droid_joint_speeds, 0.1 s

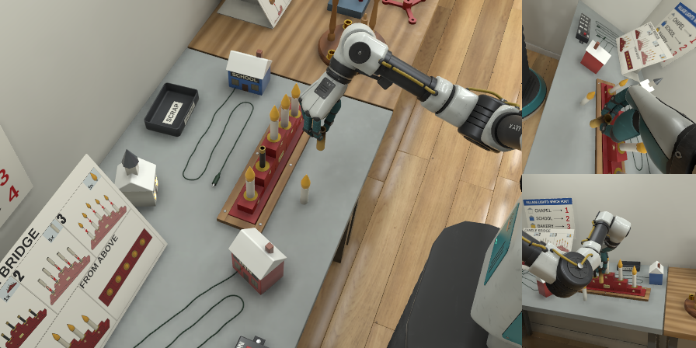R joints 18 41 96 75 -92 -54, 451 -355 167, 0 0 -100, 42 91 0, 11, tips 15 30 125, 24 57 125, 6 54 126, -10 43 56, -22 42 51. Torso joints 456. Base. Camera 205 517 1236, 24 -53 -81, -91 -41 0

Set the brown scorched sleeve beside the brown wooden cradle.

[-0.05, -0.30, -0.46, -0.29, 0.19, -0.46, 1.00, 0.000, 0.000, 0.000, 0.000, 0.000, 0.000, 0.000, 0.000, 0.000, 0.000, 0.000, 0.000, 0.000, 0.000, 0.000, 0.000, 0.000, 0.000, 0.00]
